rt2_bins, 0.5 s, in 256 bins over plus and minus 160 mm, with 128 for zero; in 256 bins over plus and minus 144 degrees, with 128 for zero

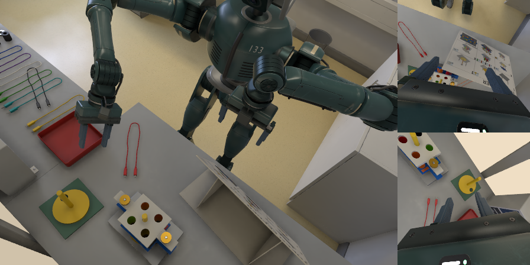R 616 -173 259, 56 13 -82, 75 -49 44, 52. L 384 160 373, 0 0 -100, 0 100 0, 110. Base. Camera 816 209 941, -52 -20 -83, -54 83 14

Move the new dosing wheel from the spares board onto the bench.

0 198 113 80 155 129 94 135 128 128 128 128 128 128 0 128 128 128
